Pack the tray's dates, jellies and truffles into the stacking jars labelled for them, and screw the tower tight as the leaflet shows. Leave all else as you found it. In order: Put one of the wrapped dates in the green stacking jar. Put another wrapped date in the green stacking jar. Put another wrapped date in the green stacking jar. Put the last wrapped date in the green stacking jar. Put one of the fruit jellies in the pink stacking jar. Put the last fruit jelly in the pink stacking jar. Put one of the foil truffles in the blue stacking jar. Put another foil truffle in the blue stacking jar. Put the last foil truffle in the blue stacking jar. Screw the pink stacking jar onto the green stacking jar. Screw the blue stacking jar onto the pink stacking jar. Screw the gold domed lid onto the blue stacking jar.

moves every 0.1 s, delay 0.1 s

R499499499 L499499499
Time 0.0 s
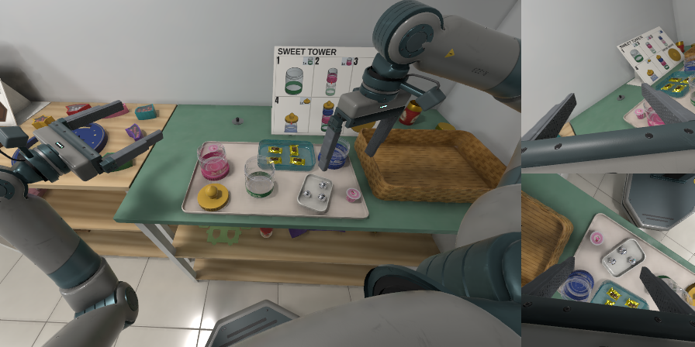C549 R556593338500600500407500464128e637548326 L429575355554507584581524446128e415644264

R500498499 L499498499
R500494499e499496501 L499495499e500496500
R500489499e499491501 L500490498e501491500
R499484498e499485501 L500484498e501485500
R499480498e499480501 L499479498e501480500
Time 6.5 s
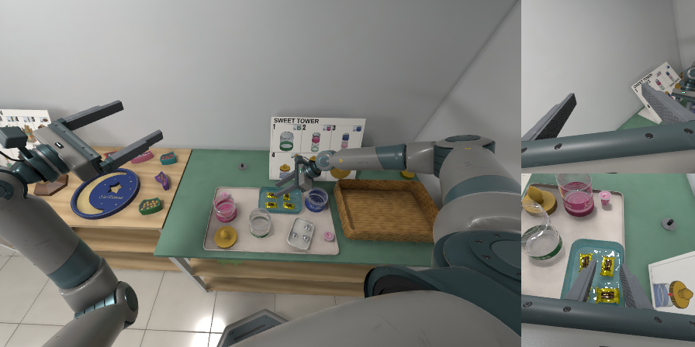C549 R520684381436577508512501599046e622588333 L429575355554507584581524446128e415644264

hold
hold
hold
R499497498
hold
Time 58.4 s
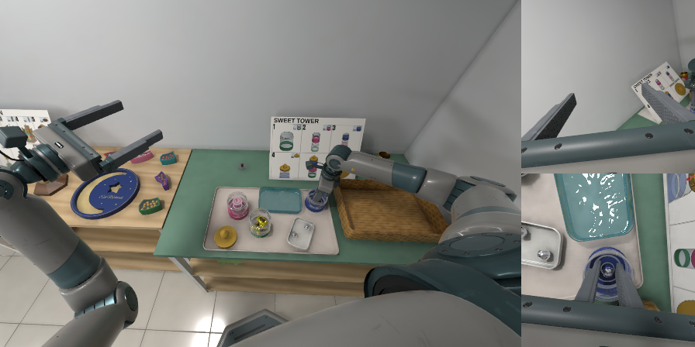C549 R562690373490599504535500594029e631604315 L429575355554507584581524446128e415644264

R501484498
R501468498
R501451495500500501500
R498445489501500503500
R489451476503500509500
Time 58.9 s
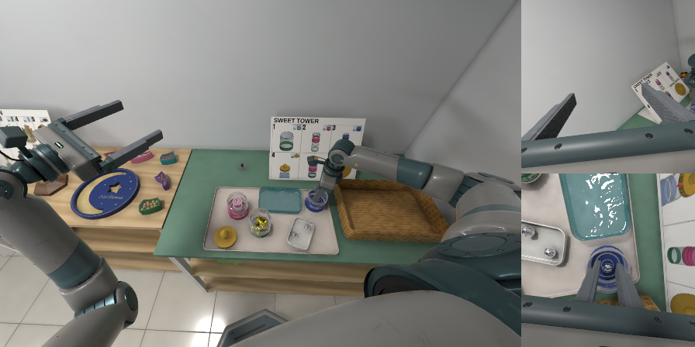C549 R562679372490599504535499594029e635597315 L429575355554507584581524446128e415644264

R480463464505499515500
R472481453507499520500
R468494449508499522510
R466507447507499522500
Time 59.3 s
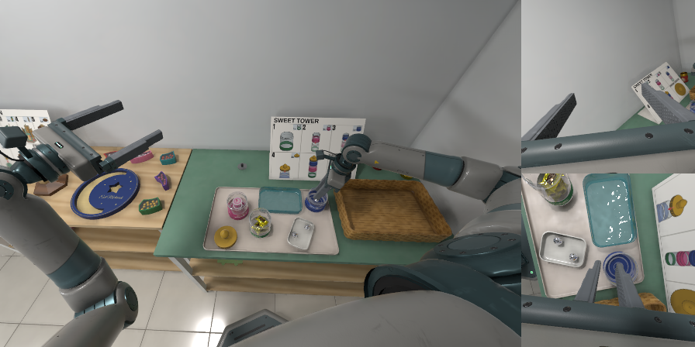C549 R557668362476597510534499594029e643589309 L429575355554507584581524446128e415644264

R467515448506499520500
R470525451505499517500
R474531455504499514500
R479533463503499510500
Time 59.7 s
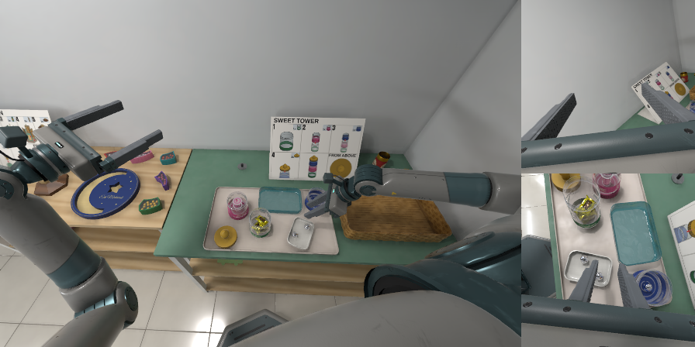C549 R545673343453586518534499594039e650587298 L429575355554507584581524446128e415644264

R485530471502499506500
R490524480501499503500
R494518486
R496510492
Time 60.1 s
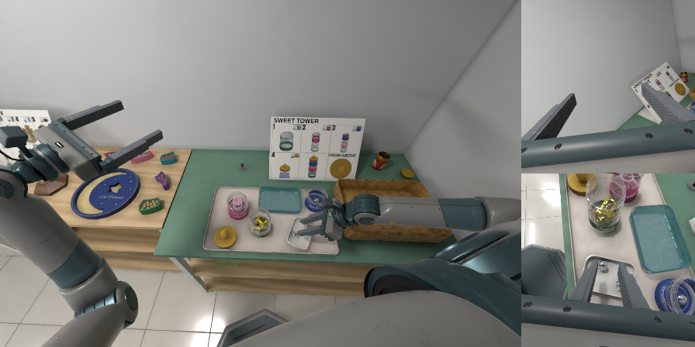C549 R540684334446582519533500595039e649595293 L429575355554507584581524446128e415644264

hold
hold
R500499499
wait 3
R494510502500500500492
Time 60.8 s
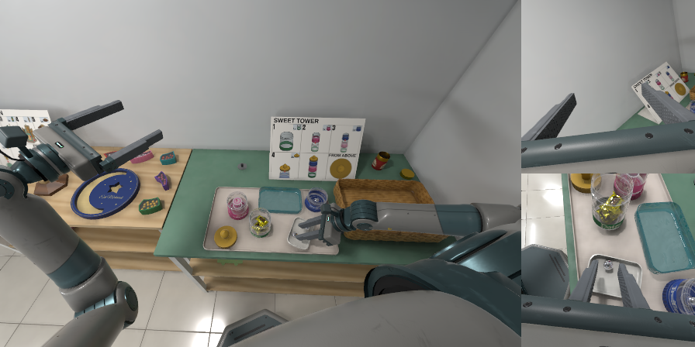C549 R539686333446582519532500595039e648596293 L429575355554507584581524446128e415644264

R489520504
R486525504
R488520503
R493512501
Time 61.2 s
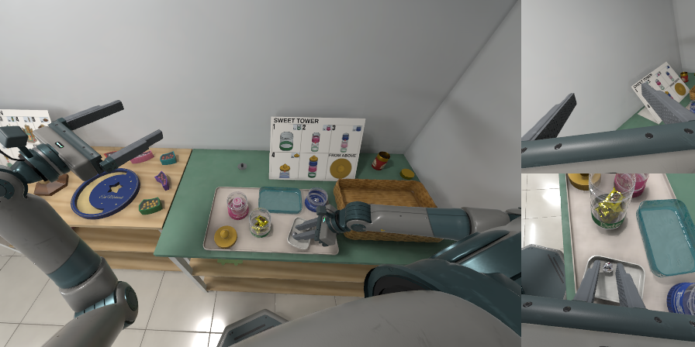C549 R536692334446582518532500595031e645604292 L429575355554507584581524446128e415644264

R496505500
hold
hold
hold
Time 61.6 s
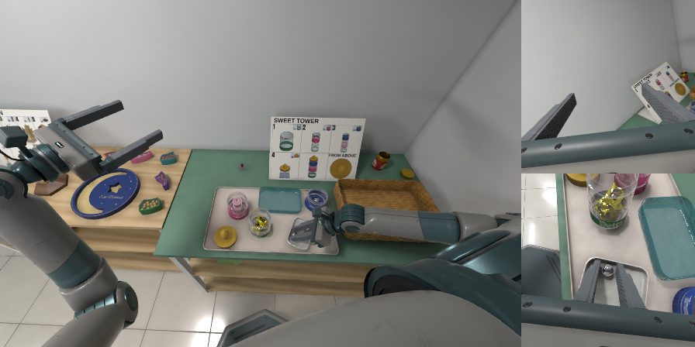C549 R535694335446582518532500595031e644606292 L429575355554507584581524446128e415644264

R500499499500500500486
hold
hold
hold
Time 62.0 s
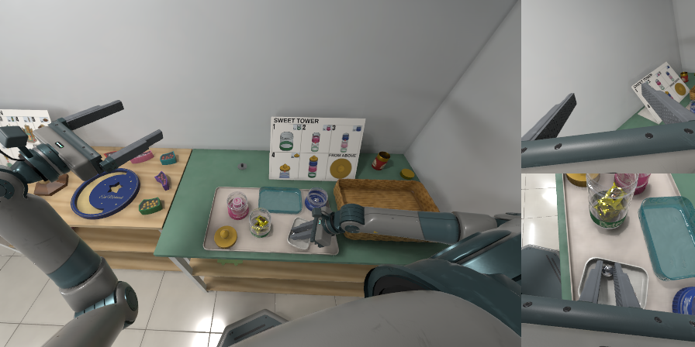C549 R535694335446582518532500595021e644606292 L429575355554507584581524446128e415644264

R501490502500501500494
R504474508e506480510
R510462520500502499500
R519460535500503499500
R524464546499504498500
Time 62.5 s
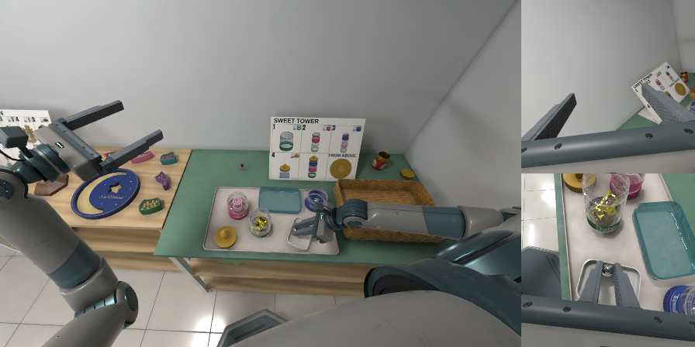C549 R537686339447582519534500594021e646598296 L429575355554507584581524446128e415644264

R528467553499505497500
R530469554498506493500
R534472553496506489500
R538480546494506485500
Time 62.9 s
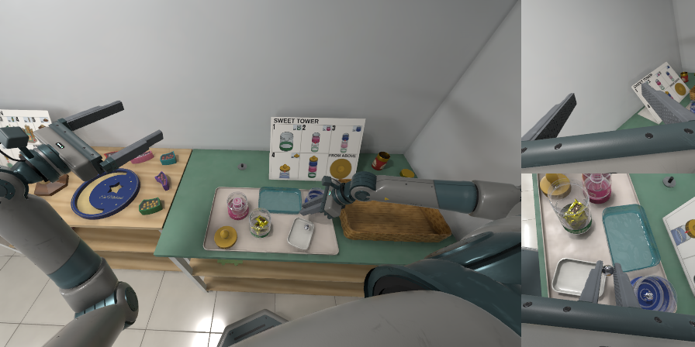C549 R545677355451584521539500592021e647589301 L429575355554507584581524446128e415644264

R543492536493505484500
R541503524493504485500
R535508514495503488500
R523507506497502492500
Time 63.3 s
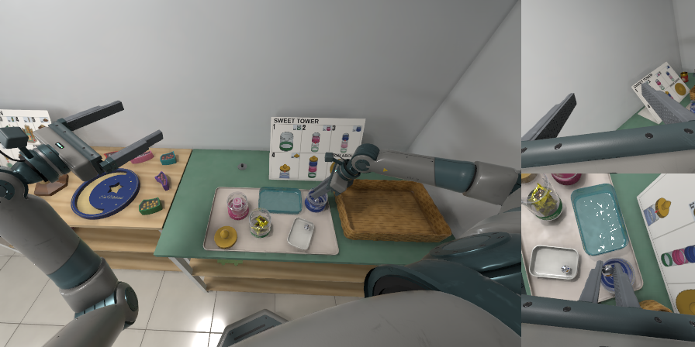C549 R561673370469594515545500589021e645587307 L429575355554507584581524446128e415644264

R512504502
hold
R501499499
hold
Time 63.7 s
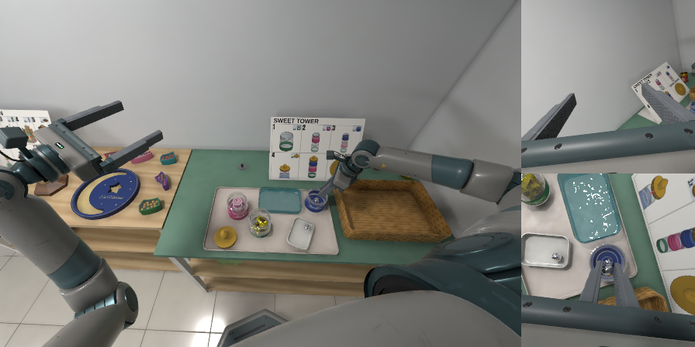C549 R565675371474595514546500589021e644588307 L429575355554507584581524446128e415644264

hold
hold
R497508500
R494516501
R492523501
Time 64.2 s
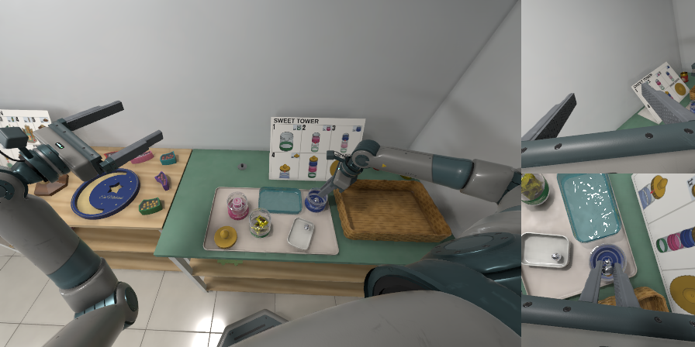C549 R565676371474595514546500589021e644590307 L429575355554507584581524446128e415644264

R492523502
R494519501
R495514501
hold
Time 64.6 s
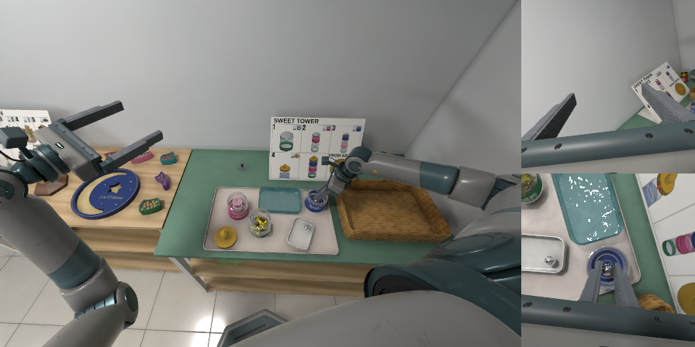C549 R563684372474595514546500589021e641595308 L429575355554507584581524446128e415644264

R498502499500500500510
R499500499500500500507
hold
R500499499
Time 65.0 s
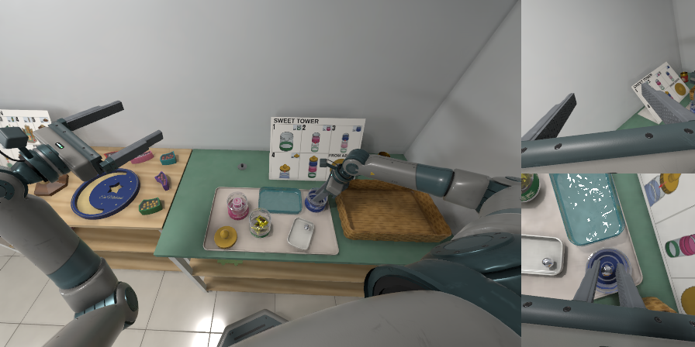C549 R562686372474596514546500589028e640596308 L429575355554507584581524446128e415644264

hold
hold
hold
hold
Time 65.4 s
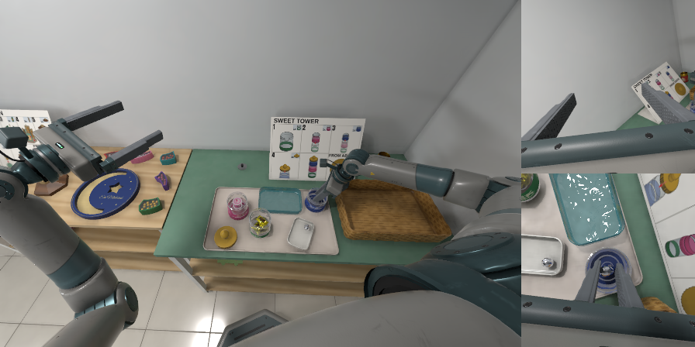C549 R563686372474595514546500589028e640596308 L429575355554507584581524446128e415644264

R499498499
hold
hold
R500498499
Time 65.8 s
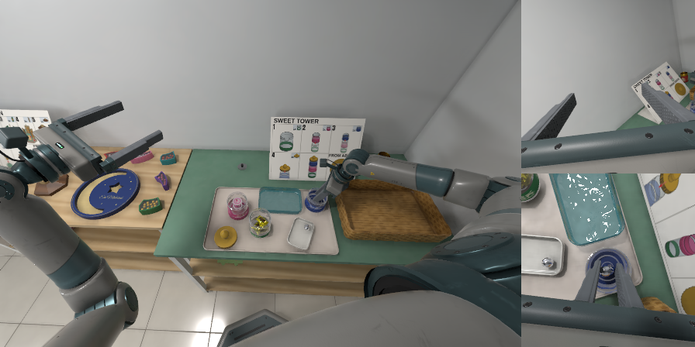C549 R563686372474595514546500589028e640596308 L429575355554507584581524446128e415644264

hold
R502489498
R504473495
R504457488501501502500
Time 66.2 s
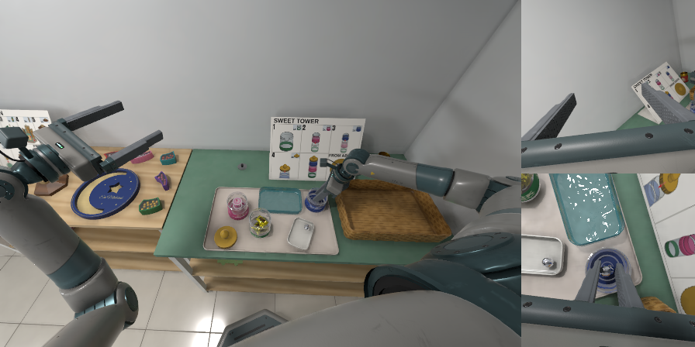C549 R563685372474595514546500589028e641596308 L429575355554507584581524446128e415644264

R500448477503501505500
R492457463505501510500
R481476451507501514500
R475500445508501516512
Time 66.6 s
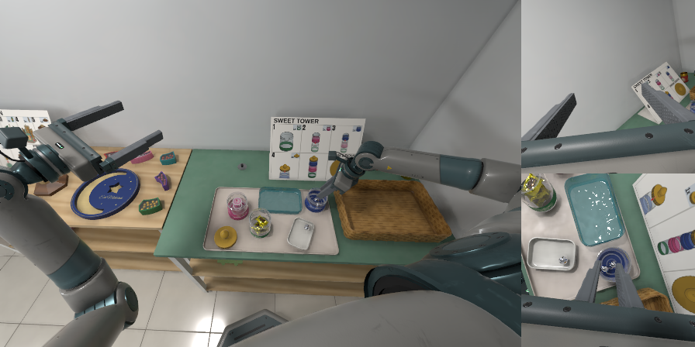C549 R563670366469594517547499588028e648582304 L429575355554507584581524446128e415644263

R473520444508501516500
R477532450506500513500
R482538459504500509500
R489535470502500505500
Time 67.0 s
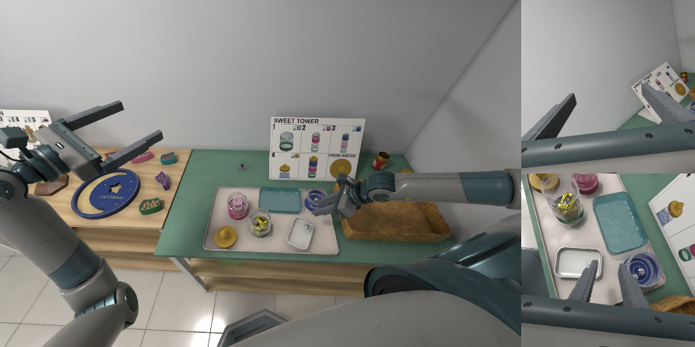C549 R554675347453584527548499588040e653578297 L429575355554507584581524446128e415644264

R493529480501501503500e497524492
R497518488e497515496
R498509494
hold
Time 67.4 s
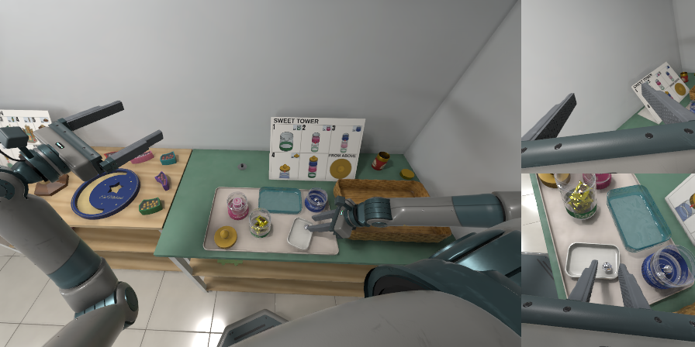C549 R552685341450582528549500587040e652585294 L429575355554507584581524446128e415644264

hold
hold
R495510501500500500491
R490521503
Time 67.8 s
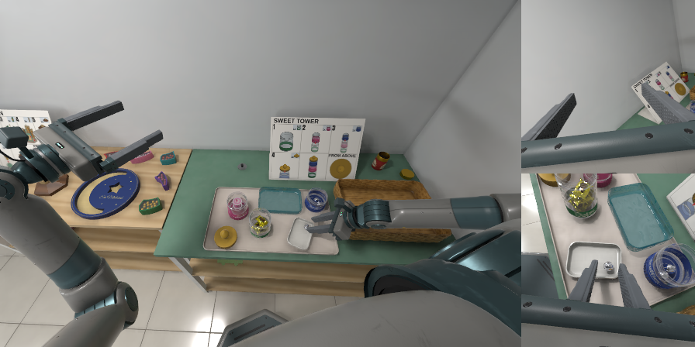C549 R552686340450582528549500587032e652586294 L429575355554507584581524446128e415644264

R487526504
R489521504
R493512503
hold
